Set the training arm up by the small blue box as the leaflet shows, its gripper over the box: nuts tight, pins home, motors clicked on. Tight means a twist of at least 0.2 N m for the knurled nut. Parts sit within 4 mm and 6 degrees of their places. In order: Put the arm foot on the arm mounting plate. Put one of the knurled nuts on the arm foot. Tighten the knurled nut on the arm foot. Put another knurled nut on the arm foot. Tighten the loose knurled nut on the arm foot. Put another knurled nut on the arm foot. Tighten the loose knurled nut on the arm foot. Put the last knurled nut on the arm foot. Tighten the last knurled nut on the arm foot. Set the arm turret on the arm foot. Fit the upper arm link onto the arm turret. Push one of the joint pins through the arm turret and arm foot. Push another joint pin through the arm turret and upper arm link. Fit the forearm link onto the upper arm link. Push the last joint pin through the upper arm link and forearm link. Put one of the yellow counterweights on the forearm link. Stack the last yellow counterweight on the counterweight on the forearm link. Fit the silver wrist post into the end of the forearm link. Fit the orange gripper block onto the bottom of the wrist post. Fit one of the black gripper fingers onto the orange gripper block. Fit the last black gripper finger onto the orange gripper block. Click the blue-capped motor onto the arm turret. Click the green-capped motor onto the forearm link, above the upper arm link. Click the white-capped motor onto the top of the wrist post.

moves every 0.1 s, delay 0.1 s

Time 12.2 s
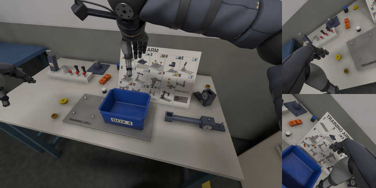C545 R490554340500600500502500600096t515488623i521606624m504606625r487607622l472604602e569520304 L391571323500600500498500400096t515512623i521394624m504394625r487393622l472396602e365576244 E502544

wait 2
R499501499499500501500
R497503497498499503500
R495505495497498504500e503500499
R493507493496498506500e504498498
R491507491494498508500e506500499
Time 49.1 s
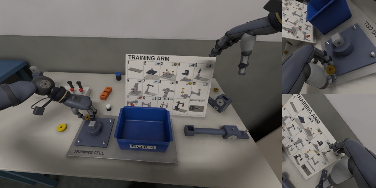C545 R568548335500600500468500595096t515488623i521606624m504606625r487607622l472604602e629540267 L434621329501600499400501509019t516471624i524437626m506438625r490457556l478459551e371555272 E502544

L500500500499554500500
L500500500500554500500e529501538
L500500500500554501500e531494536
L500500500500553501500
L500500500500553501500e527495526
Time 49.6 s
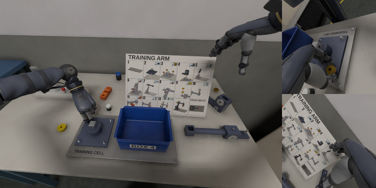C545 R568548335500600500468500595096t515488623i521606624m504606625r487607622l472604602e629540267 L434621329500600499456501590019t516471624i524437626m506437625r490457556l478459551e386555292 E502544

L500500500500553501500
L500500500500554501500e520494516
L500500500500549501500e517487512
L500500500500541501500t500484496e511483507
L500500500500527500500t500492499i499506499m500503499
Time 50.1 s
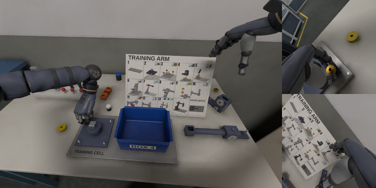C545 R568548335500600500468500595096t515488623i521606624m504606625r487607622l472604602e629539267 L434620329499600499548501588019t516471624i524437626m506438625r490457556l478459551e396549300 E502544

L500500500500511500500t501500500i500499500m500499500
Lt500502500i500498500m500498500
Lt500502500i500497500m500497500
Lt500503500i500496500m500496500
Lt500506500i500493500m500493500r500502502l500501501
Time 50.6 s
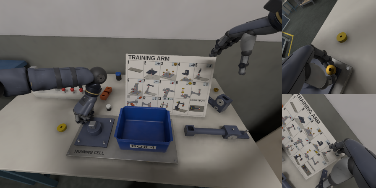C545 R568548335500600500468500595096t515488623i521606624m504606625r487607622l472604602e629540267 L434620329499600499562501579025t515474624i524434626m506435625r490457556l478459551e397549300 E502544

Lt500504500r500501504l500501503
Lr500502507l501502507
Lr500501506l501501506
Lr500501503
L500499500500491500500r500500502l500500502
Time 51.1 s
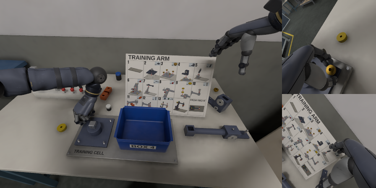C545 R568548335500600500468500595096t515488623i521606624m504606625r487607622l472604602e629540267 L434621329498600499561501579035t515478624i524428626m506428625r490459563l479461557e397549300 E502544

L500496500500476500500r500500502l500500502e496499497
L499494500500462500500e492499494
L499493500500453500500r500500502e486502490
L499495500500448499500e480504485
L499498500501447499500e476505481
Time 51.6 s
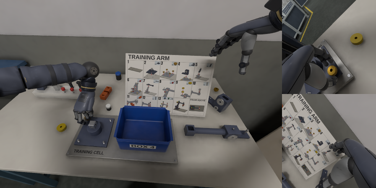C545 R568548335500600500468500595096t515488623i521606624m504606625r487607622l472604602e629540267 L434618329499600499504501600035t515478624i524428626m506428625r490459565l479461559e391550296 E502544

L499500500500446500500
L500499500500446500500e471501470
L500500500501446500500
L500499500501446499500
L500500499501447499500e471501458
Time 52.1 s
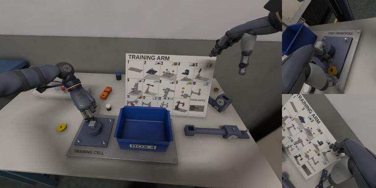C545 R568548335500600500468500595096t515488623i521606624m504606625r487607622l472604602e629540267 L434617329499600499416500555035t515478624i524428626m506428625r490459566l479461559e376551279 E502544

L499504499501447500500
L500505499501449500500
L500505499501454500500e485499466
L500505499501459500500e489496472
L501503499501463500500
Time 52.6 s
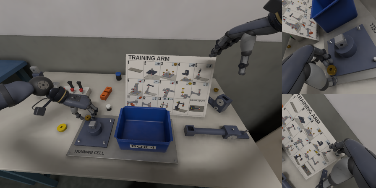C545 R568548335500600500468500595096t515488623i521606624m504606625r487607622l472604602e629540267 L433620329500600499406499465035t515478624i524428626m506428625r490459566l479461559e366551260 E502544

L501500499501466500500
L501499499500467500500
Re500499500 L501500499500467500500e498506493
L500500500500467500500
Re500500500 L500500500500466500500e501511503
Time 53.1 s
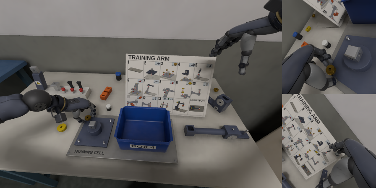C545 R568548335500600500468500595096t515488623i521606624m504606625r487607622l472604602e629540267 L434621328500600499452499413035t515478624i524428626m506428625r490459566l479461559e364553255 E502544

L500499501501465500500
L500500501501465500500
L500499502501473500500
L500500501500487500500
hold
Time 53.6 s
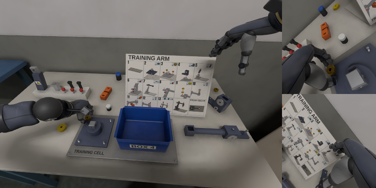C545 R568548335500600500468500595096t515488623i521606624m504606625r487607622l472604602e629540267 L434620329501600500499500400035t515478624i524428626m506428625r490459566l479461559e366556261 E502544

L500499500
hold
L501500500t500495500i500507500m500505500
hold
Lt500495500i499507500m500505500
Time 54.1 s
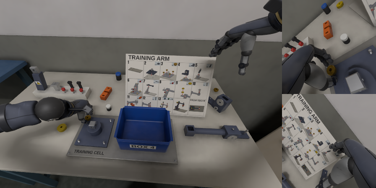C545 R568548335500600500468500595096t515488623i521606624m504606625r487607622l472604602e629540267 L434620329500600500500500400031t515476625i524431626m506430625r490459566l479461559e366556261 E502544

Lt500495500i499507499m500505500
Lt500495500i500507500m500505500
Lt499500500i500502500m500505500
Lt500498499i500502499m500501499
Lt500491498i499505498m500503499r500500499l500500499
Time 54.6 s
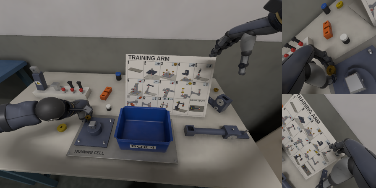C545 R568548335500600500468500595096t515488623i521606624m504606625r487607622l472604602e629540267 L434620329500600500500500400022t515474625i524437626m506436625r490459566l479461559e366556261 E502544

Lt501484495i499508497m500505497r500500497l500500497
L499500499t502481494i498509497m500507497l501500497
L499500499500507500500t502482495i498509497m500507497r500500497
L500500500500522500500i498510497m500508497r500500497l501499498
L500500500499532500500l500500498
L499500499500535500500r500500497l500500498
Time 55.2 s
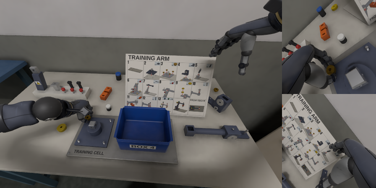C545 R568548335500600500468500595096t515488623i521606624m504606625r487607622l472604602e629540267 L434620329500600499479500402019t516471624i524437626m506437625r490459561l479460556e365555256 E502544

L500500500500535500500t500483495r500500497l500500498
L500500500500534500500
L499500500500534500500r500499497l500499498
L499500500500535500500
L499500500500537500500
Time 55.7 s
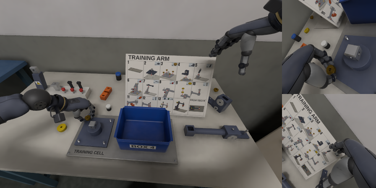C545 R568548335500600500468500595096t515488623i521606624m504606625r487607622l472604602e629540267 L434620329500600499424499435019t516471624i524437626m506437625r490459557l479460553e365555256 E502544

L500500500500540500500r499499499l500499499
L500500500500543499500
L500500500500547499500
L500500500500552500500
L500500500500554501500
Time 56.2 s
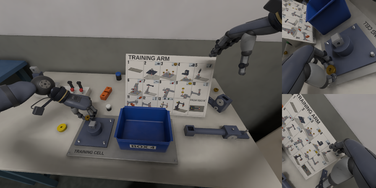C545 R568548335500600500468500595096t515488623i521606624m504606625r487607622l472604602e629540267 L434620329501600500402501521019t516471624i524437626m506437625r490458556l478458551e371558271 E502544

L500500500500555501500
L500500500500555501500e529501539
L500500500500555501500
L500500500500555501500e529496531
L500500500500555502500
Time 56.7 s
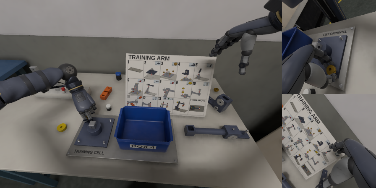C545 R568548335500600500468500595096t515488623i521606624m504606625r487607622l472604602e629540267 L434620329502600501457500590019t516471624i524437626m506437625r490458556l478458551e385558291 E502544

L500500500500555502500e526490524
L500500500500554502500e522480519
L500500500500548502500e519473514
L500500500500540501500
L500500500500525501500e505491503
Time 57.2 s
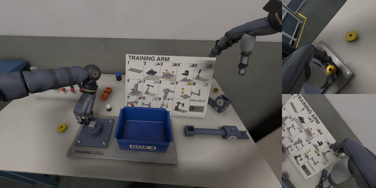C545 R568548335500600500468500595096t515488623i521606624m504606625r487607622l472604602e629540267 L434620329501600500549500587019t516471624i524437626m506437625r490458556l478458551e395550299 E502544

L500500500
hold
hold
Lt500486496i498509497m500506498r500499499
Lt500494499i499504499m500503499
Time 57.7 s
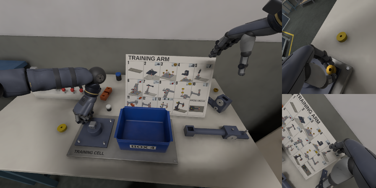C545 R568549335500600500468500595096t515488623i521606624m504606625r487607622l472604602e629540267 L434621329500600500561500579023t516473625i524435626m506435625r490458556l478458551e396549300 E502544

Lt500501500i500499500m500499500r500501500
Lt500502500i500498500m500498500r500501500
Lt500503500i500497500m500497500
L499500500t500504500i500496500m500496500
Lt499506500i500492500m500493500r500501502l501502502
Lt499504500i500494500m500495500r500501506l501503503
Lr500501505l500502506
hold
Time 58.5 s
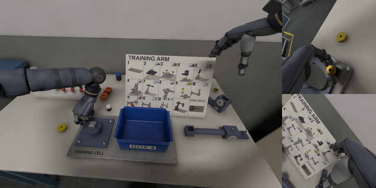C545 R568549335500600500468500595096t515488623i521606624m504606625r487607622l472604602e629540267 L434621329500600500561500579035t515478625i524428626m506428625r490460561l479461555e396549300 E502544

L500500500500499500500r500499504l500500503
L500498499500488500500i500501500l501500502
L500495499500474500500l501500502
L500494500500461500500r500500502e491500493
L499494500500451500500e486500489
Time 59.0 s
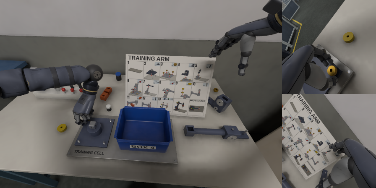C545 R568548335500600500468500595096t515488623i521606624m504606625r487607622l472604602e629540267 L434618329500600500520500598035t515479625i524428626m506428625r490459565l479461559e394549298 E502544

L500495500500447500500r500501501e480503484
L500498500500446499500e476506480
L500500500500446499500
L499500500500446500500e472502471
L500500499500446500500
